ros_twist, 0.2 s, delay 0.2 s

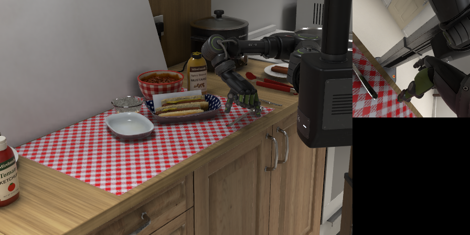R 218 -276 72, 10 14 -98, -78 62 0, 61, tips 16 -2 113, 17 100 109, 6 50 71, -12 46 64, -26 44 58. Camera 566 1370 712, -8 -93 -36, -100 10 -2

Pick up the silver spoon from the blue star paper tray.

twist: {linear: {x: -0.071, y: -0.066, z: 0.040}, angular: {x: -0.37, y: 0.00, z: -0.27}}
gripper: {position: 0.061}
thumb: {thumb_x: 0.000, thumb_y: 0.000, thumb_z: 0.000}
index: {index_x: 0.000, index_y: 0.000, index_z: 0.000}
middle: {middle_x: 0.000, middle_y: 0.000, middle_z: 0.000}
ring: {ring_x: 0.000, ring_y: 0.000, ring_z: 0.000}
little: {little_x: 0.000, little_y: 0.000, little_z: 0.000}
